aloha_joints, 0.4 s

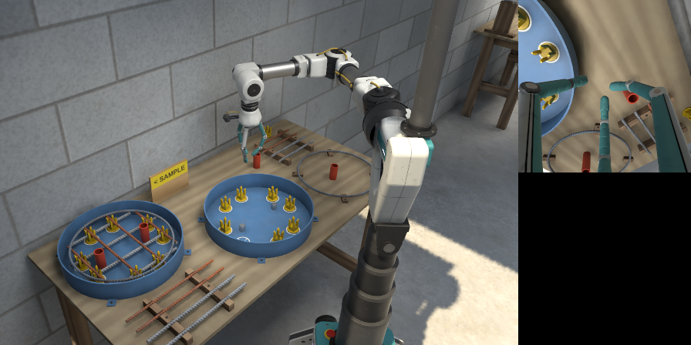R joints 76 80 -76 107 -98 93 -50, 428 -422 115, -1 -10 -99, -24 -97 10, 33, tips 0 -38 199, 14 8 200, -13 8 199. Torso joints 369. Base. Camera 354 1059 1073, 2 -82 -57, -100 -5 4
[1.335, 1.393, -1.334, 1.861, -1.716, 1.617, -0.870, 0.19, 0.000, -0.038, 0.199, 0.014, 0.008, 0.200, -0.013, 0.008, 0.199, 0.369, 0.000, 0.000, 0.000]

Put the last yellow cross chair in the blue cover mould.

[1.297, 1.568, -1.321, 1.789, -1.728, 1.510, -1.456, 0.19, 0.000, -0.038, 0.199, 0.014, 0.008, 0.199, -0.014, 0.007, 0.200, 0.369, 0.000, 0.000, 0.000]
